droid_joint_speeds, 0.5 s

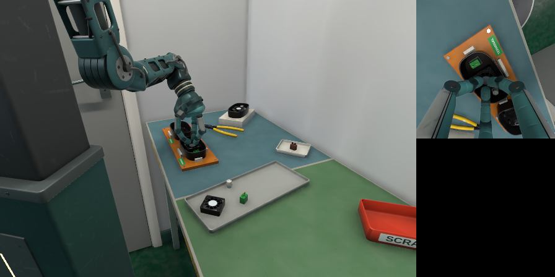R joints 7 3 85 -38 -101 -74, 361 -105 858, 0 0 -100, 45 89 0, 10, tips 0 -14 152, 11 6 152, -12 7 152. Torso joints 834. Base. Camera -333 -347 1210, 87 23 -43, 24 -97 -4

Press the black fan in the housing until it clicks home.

[0.00, 0.00, -0.04, 0.00, 0.03, 0.02, 1.00, 0.000, 0.015, 0.000, -0.011, -0.006, 0.000, 0.012, -0.007, 0.001, 0.000, 0.000, 0.000, 0.000]
